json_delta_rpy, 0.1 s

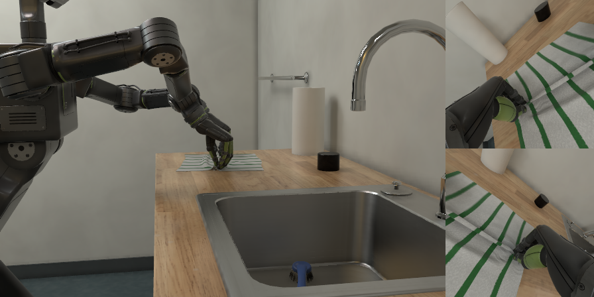R 516 10 925, 0 2 -100, 99 -13 0, 0, tips 15 41 124, 21 51 126, 3 49 125, -13 47 122, -27 49 110. L 546 237 925, 0 -1 -100, -99 13 0, 0, tips 15 -39 125, 21 -50 126, 5 -48 125, -12 -47 122, -28 -49 109. Camera 341 -1313 1174, 14 98 -15, 99 -14 -1

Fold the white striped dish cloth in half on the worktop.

{"right": {"position": {"x": 0.0, "y": 0.4, "z": 6.3}, "middle": {"middle_x": -0.1, "middle_y": -1.1, "middle_z": -0.2}}, "left": {"position": {"x": 0.6, "y": 0.3, "z": 5.8}}}
